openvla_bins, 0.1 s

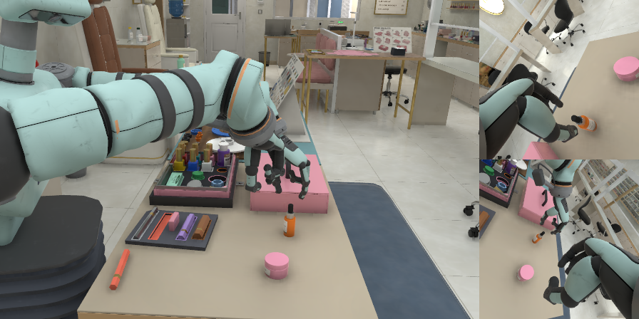R 38 45 662, -1 94 35, 61 -27 74, 11, tips 14 23 90, 15 56 92, 5 37 62. L 105 65 867, -2 94 35, -88 -18 44, 23, tips 13 -14 104, 13 -64 106, 5 -36 62. Base. Camera 466, 2 -94 -35

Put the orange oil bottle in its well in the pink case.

128 128 128 128 128 128 33 128 128 128 128 128 128 128 128 128 129 128 128 128 128 128 73 128 128 128 128 128 128 128 128 128 128 128 128
